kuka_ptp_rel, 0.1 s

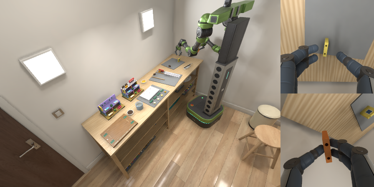R joints -5 -10 129 -33 -110 -58, 456 -248 1042, 53 4 -85, 45 83 32, 6, tips 0 -12 144, 12 10 146, -12 11 146. L joints -25 27 74 -23 -69 -143, 646 2 988, -1 0 -100, 98 18 -1, 36, tips 0 27 146, 12 -26 147, -12 -26 147. Torso joints 759. Base. Camera -805 1502 2005, 69 -32 -65, -53 -83 -16

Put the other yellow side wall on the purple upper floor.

R: GRIP(0.0)
L: PTP_REL {A1 -0.39, A2 0.37, A3 -2.70, A4 -0.51, A5 2.15, A6 1.02}
L: GRIP(36.2)
